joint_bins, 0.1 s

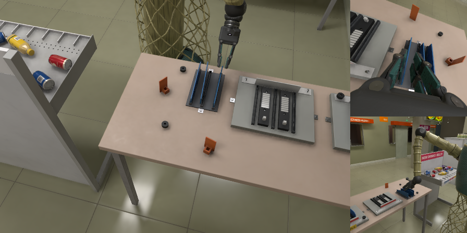R joints 119 6 23 120 -117 -65 -17, 684 -202 127, 49 -54 -68, -74 -68 1, 20. Torso joints 806. Base. Camera 1289 -841 990, -47 31 -83, 54 84 1

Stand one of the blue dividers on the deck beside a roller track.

128 129 126 127 125 130 127 31 128 128 128 128
